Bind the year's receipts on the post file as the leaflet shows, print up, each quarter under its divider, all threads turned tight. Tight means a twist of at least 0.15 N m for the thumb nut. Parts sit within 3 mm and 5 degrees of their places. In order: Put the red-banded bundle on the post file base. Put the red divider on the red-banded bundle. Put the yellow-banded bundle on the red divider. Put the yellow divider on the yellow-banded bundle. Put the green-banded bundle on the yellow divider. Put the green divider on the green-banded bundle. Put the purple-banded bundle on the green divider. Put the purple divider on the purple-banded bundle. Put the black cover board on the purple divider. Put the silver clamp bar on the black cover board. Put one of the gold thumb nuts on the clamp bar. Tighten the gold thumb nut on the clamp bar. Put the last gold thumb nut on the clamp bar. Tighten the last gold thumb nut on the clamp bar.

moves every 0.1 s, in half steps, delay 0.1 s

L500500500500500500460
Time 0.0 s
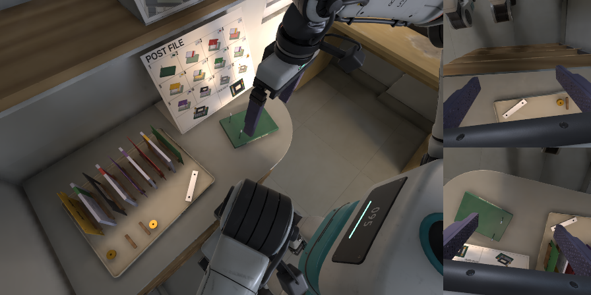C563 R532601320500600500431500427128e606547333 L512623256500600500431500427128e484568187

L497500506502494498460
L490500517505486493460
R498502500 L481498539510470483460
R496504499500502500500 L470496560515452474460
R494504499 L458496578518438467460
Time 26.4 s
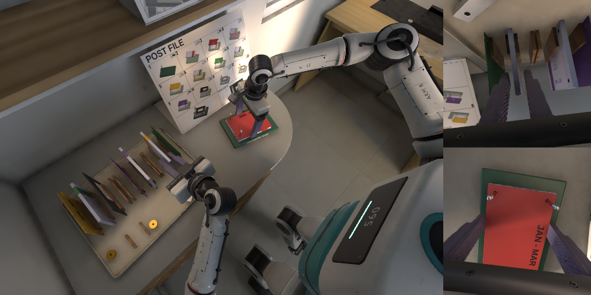C563 R531667357500600500454500589103e603578355 L462654313437549560431500427024e494653206

hold
hold
hold
hold
hold
R500488500 L502488498
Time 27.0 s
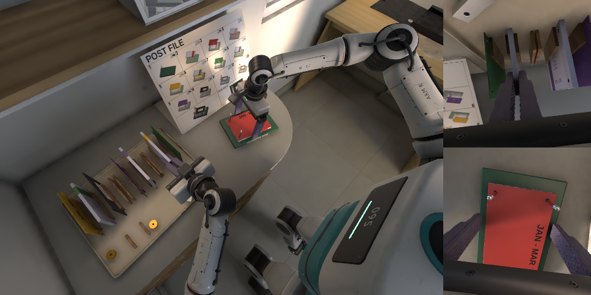C563 R531667357500600500454500589117e603578355 L462654313437549560431500427008e494653206

R500474500 L505472495
R500452500 L509446493
R498432498 L513426488
R492422487500488500500 L514408486e476464531
R482424472500472500500 L516404486502500500500e477458537
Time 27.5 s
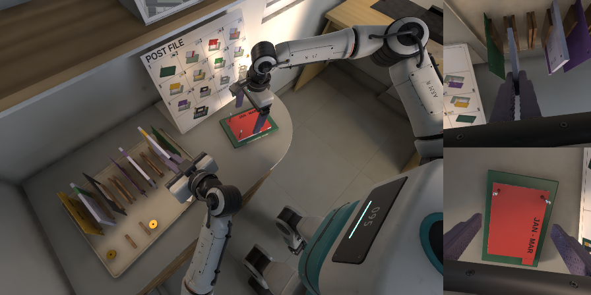C563 R531653356499600500451500587117e605573353 L465638311437549560431500427008e490647211

R472432457500458500500 L519414487505500493500e482464535
R465440446500450500500 L523432489508502487500
R462446440502446500500 L529462492517508476500
R462446440500444500511e461480463 L536488497524510465500
R462446440500444500500e461482461 L540506499529512458500
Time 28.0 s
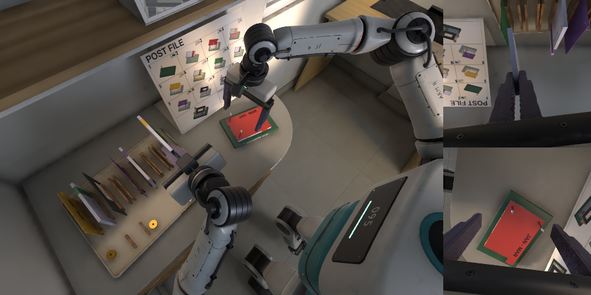C563 R521636342499600500417500555117e597567345 L472623308450552569430522432008e489644215

R462448442500444500500 L542514500530514454500
R462454442500444500500 L542516500532514453500
R462462440500444500500 L542516498532512453500
R462472442500444500500 L542514498530512452500
R462478442500444500500 L542512498530514452500
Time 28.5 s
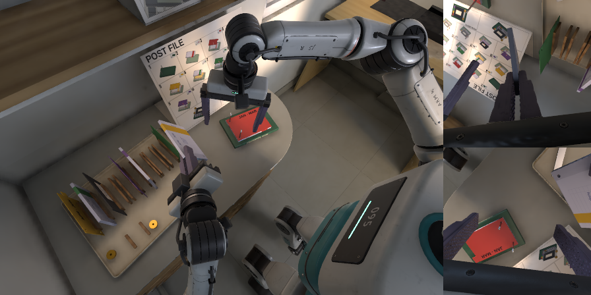C563 R511624325500600500400500504128e585566334 L484627308483545588443568454008e500659207

R465486448500448500500 L542512498532514451500
R470494456500456500500 L540510497532514453500
R480498468500470500500 L540508497530514454500
R487500480500482500500 L540508495530514454500
R495500491500492502500 L538508495528512456500
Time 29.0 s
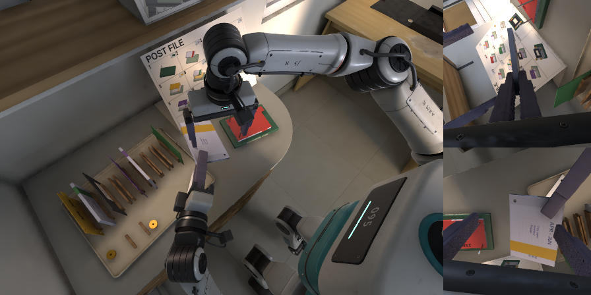C563 R504622315500600500405500469128e577568325 L495630307511518598478596485008e520673200

L532506496525510460500
R500498502500500500500 L522504497516508472500
L512504498510506485500
L506500499505504493500
R500502500
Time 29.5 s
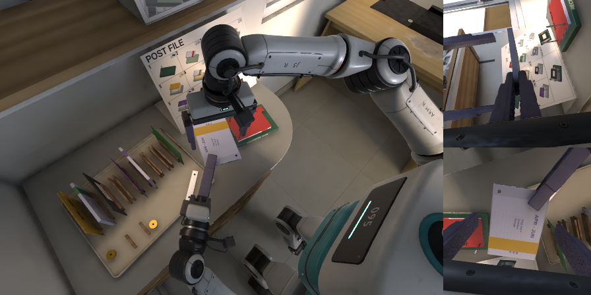C563 R504622314500600500405500468128e577568325 L501631306519500598500600500008e531677199

hold
hold
R500508500500500500489
R500518500
R500530502500502500500
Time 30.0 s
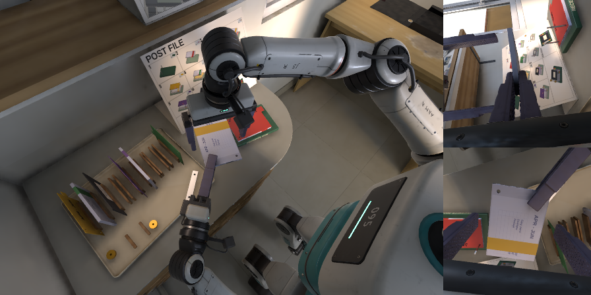C563 R504624314500600500405500468128e577568326 L501631306519500598500600500008e531677199

R500538502
R500534500
R500520500
R500510500
R500506500
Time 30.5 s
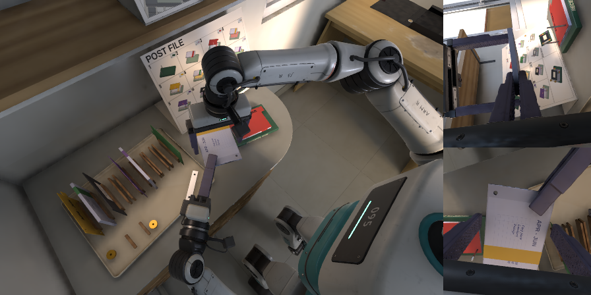C563 R504631315500600500405500469117e577571328 L501631306519500598500600500008e531677199

hold
hold
R500500500500500500480
hold
hold
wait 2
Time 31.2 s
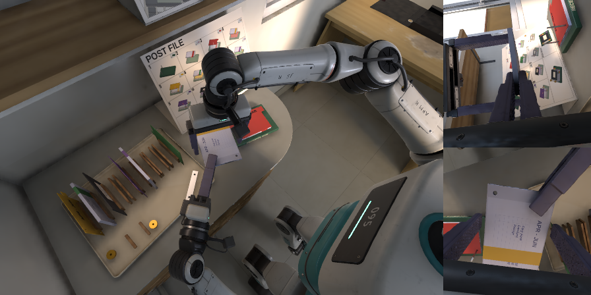C563 R504632315500600500405500469103e577571329 L501631306519500598500600500008e531677199

hold
hold
hold
L500500500500500500513
hold
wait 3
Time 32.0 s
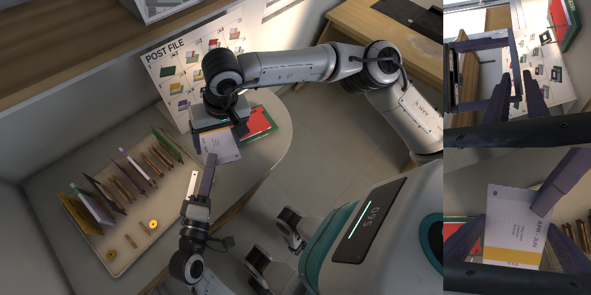C563 R504632315500600500405500469103e577571329 L501631306519500598500600500021e531677199

hold
L499500494
L498500482
R504500503500504500500 L493500459e511500476
R510504511500510500500 L485500433
R517510524500522500500 L470496425497496508500
R528518541500538500500e530490532 L448488428493492521500
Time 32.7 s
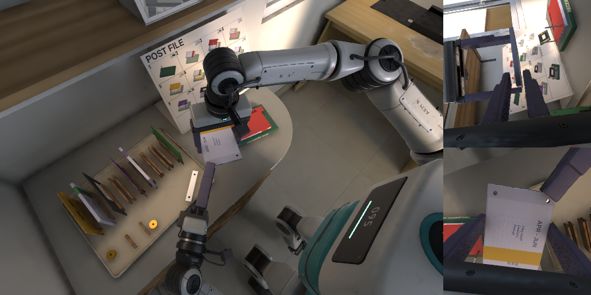C563 R505632316500600500403500474103e579571332 L498631295519501598499600499021e532677191

R538522556500548500500 L427480437488490534497
R544524561500556500500 L414476445483486543500
R547526564500560500500 L407474450482484547500
R547526566500560500500 L403474450482482547500e434458474
R547528566500558500500 L403478450482482547500e442460475
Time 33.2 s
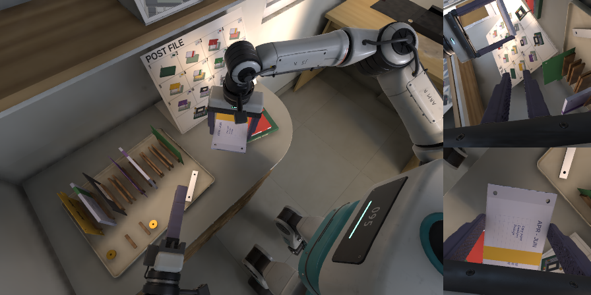C563 R516639332499600500403499524103e592569344 L476625279503518598465592484018e514667182

R547528566500558498500 L405484452480482545500e452458472
R547526564500560498500 L407492456476482546500
R547526564502560500500 L410502457474482544500
R547526562502556500500 L412514461472484544500
R542524557500552500500e537500517 L415524465469482542500
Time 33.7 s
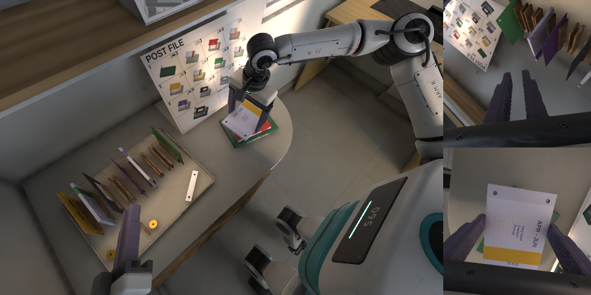C563 R529647350500600501431499573103e605570352 L450623266476535591435563459018e503656173

R532520546500542500500 L417534467467480541500
R520512530500528500500 L419544468463482541500
R512506517500514498500 L424550472463482539500
L430554477464482535500
R502500502500502500500 L447546483471484526500
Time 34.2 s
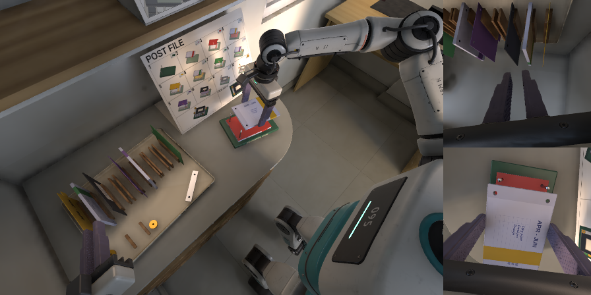C563 R536651359500600500455500589103e609571354 L428634258447547570428518433018e502651168

L466532488480488517500
R500498500 L483518492489494510500
L494506497497498504500
hold
hold
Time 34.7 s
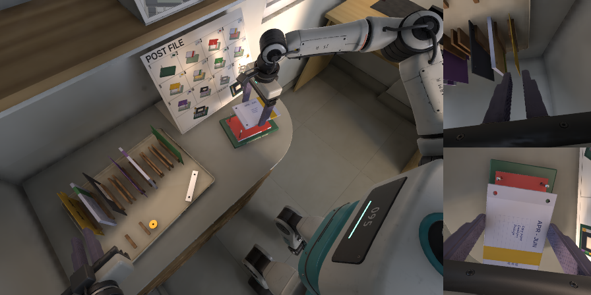C563 R536651359500600500455500589103e610571354 L421640255437549560431500427018e502651167

R491502495 L498504502
R483504490 L495508505
R478506489502498500500 L491516509
R481508490 L489522511
R489512495 L488526514
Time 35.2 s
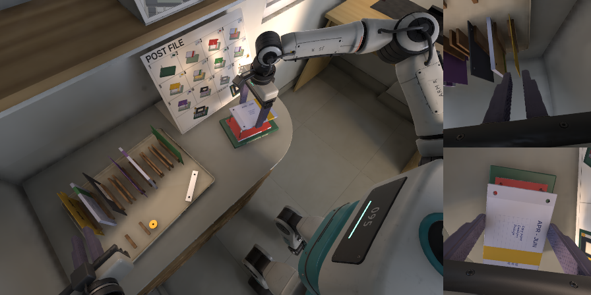C563 R532652357500600501454500589103e606572353 L420643257437549560431500427018e502652168

R496516499 L486528514
R500524500 L484530514
R500532500 L486530514
R500540500 L488526514500498500500
R500546500 L487522512
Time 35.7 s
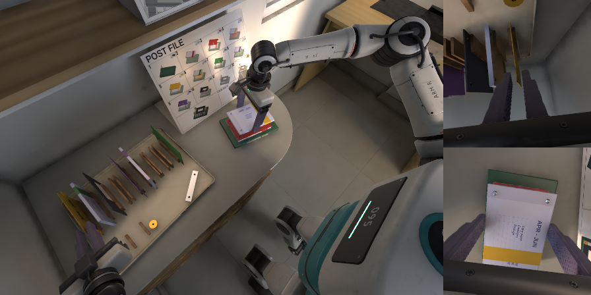C563 R531659357500600501454500589103e604575354 L416651261437549560431500427018e503654172

R500540500 L491518509
R500526500 L495512505
R500512500
L500500500
hold
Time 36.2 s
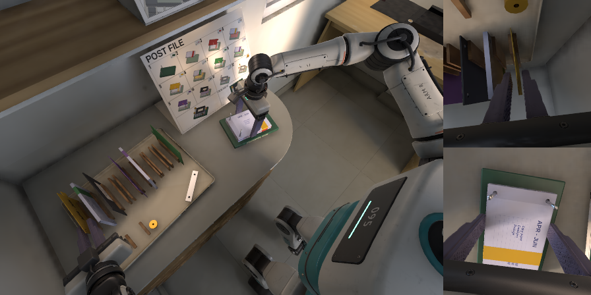C563 R531666357500600501454500589103e603578355 L414654263436549559432500427018e503655173

R500500500500500500514 L500500500500500498482
hold
hold
hold
hold
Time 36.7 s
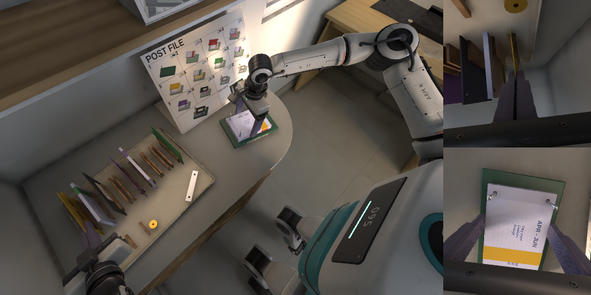C563 R531666357500600500454500589117e603578355 L414654262436550559432500427001e502655173

hold
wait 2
R502486500 L502488500
R500468500 L505472495
R498444498500498500500e505472491 L511442490
R497424494500494500500e502462486 L513420488
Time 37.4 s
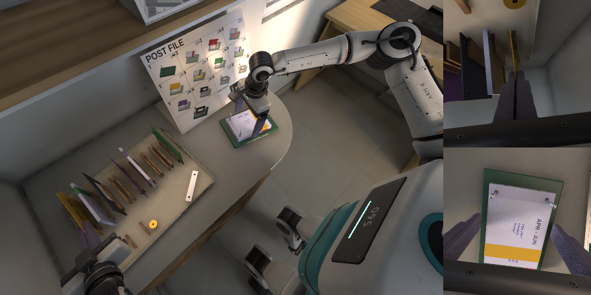C563 R531661357500600501454500589117e604575354 L415650262437550559432500427001e500653173

R485426476500478500500 L516404486
R472438457500460500500 L519402487
R462450444500446498500 L530412496505502493500
R459456437500440500511 L546432510510506485500
R459458435500438500500 L567458532518510471500
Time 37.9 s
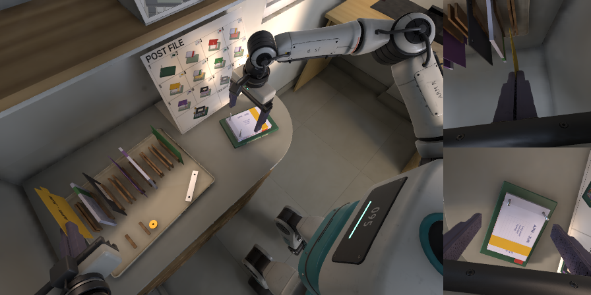C563 R525644347500600500427500569117e598569348 L422625260439550561431505428001e492643173

R457456437500438500500 L585482549525512460500
R457458435500438500500 L595498560528512456500e502528544
R459460435500438500500 L599506564530514454500
R459458437500438500500 L603510563532516451500
R457458437500440500500 L601514561532514451500
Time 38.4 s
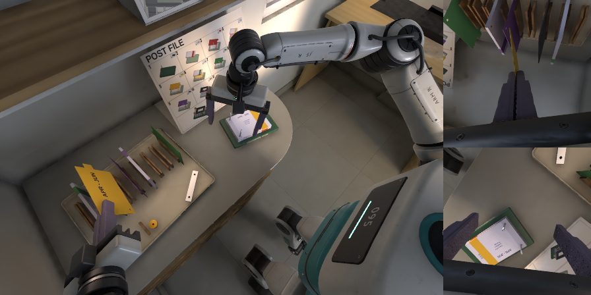C563 R513632329500600500401500516128e586568337 L446622274467551579434548442001e493650184

R460462439500444500500 L601518561530514454500
R467466446500448500500 L599518560530514454500
R475476463500462500500 L599518560530514454500
R485486478500478502500 L599518560530516454500e573564545
R493494491500490502500 L598516558530516454500
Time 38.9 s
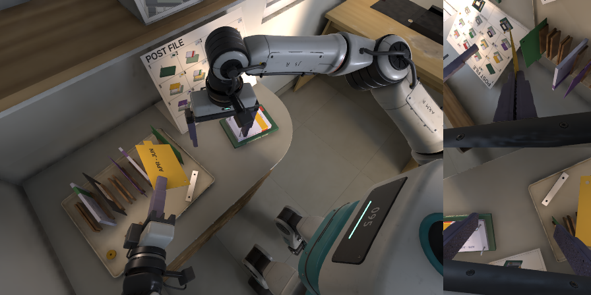C563 R504623315500600500404500471128e578568326 L474627290498533594459586469001e508666195

L596514556530514454500
L588514553528512456500
L577512546525512462500
R500500500 L557508533517510474500
L535506520510506483500
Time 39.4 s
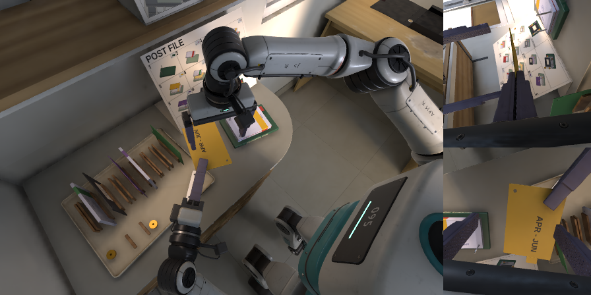C563 R504623315499600500405499468128e577568326 L498631304518504598495600496001e531677203

L515504508505502491500
hold
hold
R500508500500500498489
R500518500
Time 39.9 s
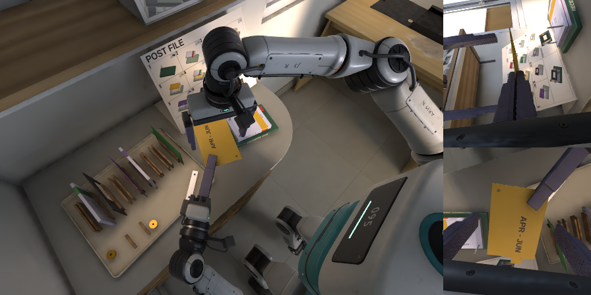C563 R504623315499600500405499468128e577568326 L501631306519500598500600500001e534678203

R500534502e501506508
R500542502500500498500
R500534502
R500520500
R500510500
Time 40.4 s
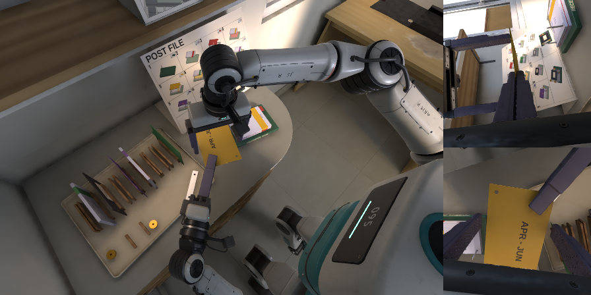C563 R504631315501600500405501468117e577571328 L501631306519500598500600500001e534678203

R500506500
hold
hold
R500500500500500500480
hold
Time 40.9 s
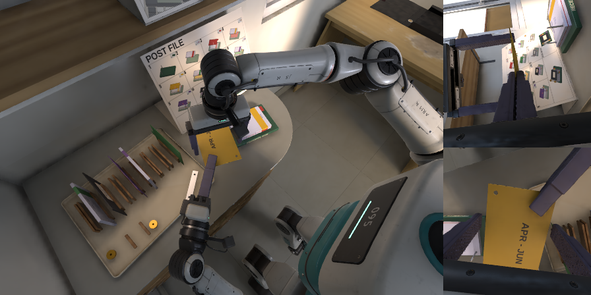C563 R504632315501600500405501468117e577571328 L501631306519500598500600500001e534678203

hold
hold
hold
hold
L500500500500500500513
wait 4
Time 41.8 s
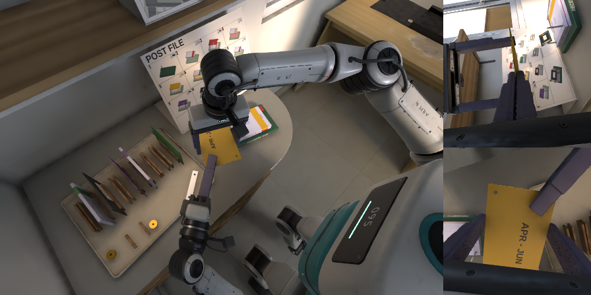C563 R504632315501600500405501468103e577571328 L501631306519500598500600500014e534678203

hold
L499500492
L497500480e505502493
R503502504500504500500 L491500459e505502479
R510504511500510500500 L485500433498500502500e501500460
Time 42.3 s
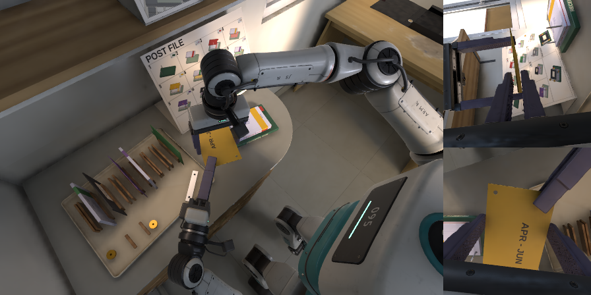C563 R504632315501600500405501469103e577571328 L500631301519500598500600500014e534678201

R519510524500522500500 L470498425491498511500
R530518540500538500500 L449496436481496523500
R538524556498550500500 L429492451472492534510
R543528563498556500500 L416490461465490543500
R547528564500558500500 L408490464462488545500
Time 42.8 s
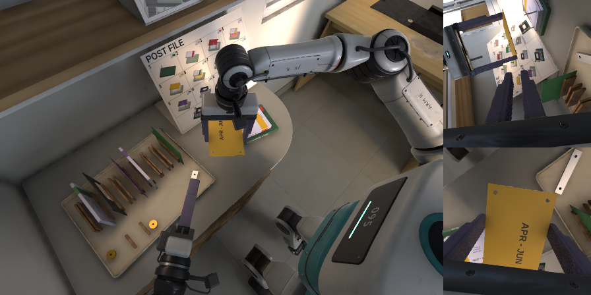C563 R512638327500600499400500506103e586570339 L484630285511524597476595479014e516670189

R547528564500560500500 L406492464460488548500e404428472
R547528564500560500500 L406496464462488549500e424432474
R547528564500560500500e546496530 L406502464464488549500e444440471
R547528564500560500500e546494526 L408512462466486551500
R547528564500560500500e544500526 L408518462469486553500
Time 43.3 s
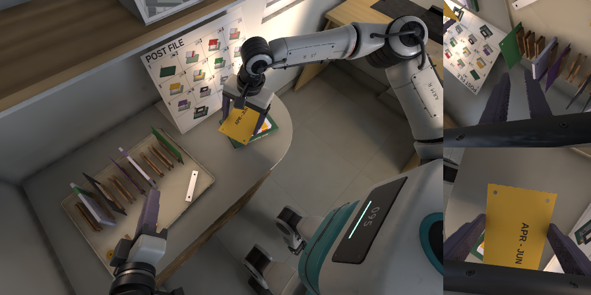C563 R525646345500600499420500560103e600570349 L458630275481554582443562446024e497652181

R545528563500556498500 L408524464473488552500
R542526559500552498500 L410532463473488554500
R532520546502542500500 L415534465475488554500
R522512529502528500500 L421532468477490552500
R512506517500514500500 L436528474481492541500
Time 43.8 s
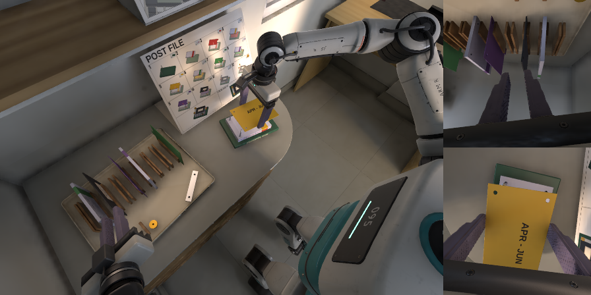C563 R535652358500600500453500588103e609571354 L435637265446554564430513430024e498650172

R505502505500506500500 L457518481490494528500
L477510491494496515500
L492504497499498506500
R498500500
hold
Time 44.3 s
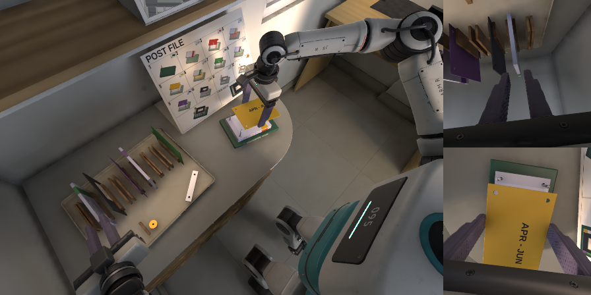C563 R536652359500600500455500589103e610571355 L428640263437549560431500427024e501651169

hold
R491502495 L498506502
R481506490500498500500 L495512507
R478508489 L489522511
R485512490 L484528514
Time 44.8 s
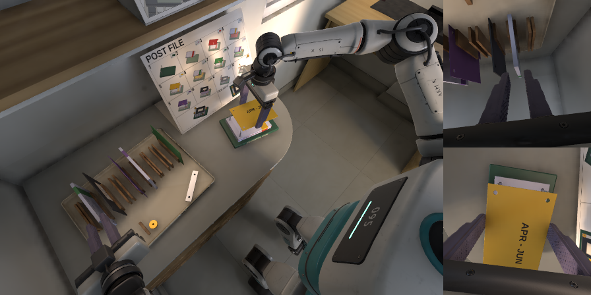C563 R533653358500600500454501589103e606572354 L427643264437549560432500427024e501652170

R491514495 L482532517
R498520500 L484534516
R500532502 L484534516
R500544500 L484530514
R500542500 L487524512
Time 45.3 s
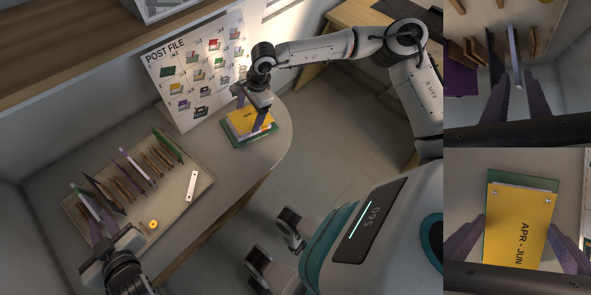C563 R531661357500600500454500589103e604576354 L422652269437549560431500427024e502655174

R502530500 L493514507
R500514500 L496506503
R500504500
hold
R500502500500500500514 L500500502500500500476
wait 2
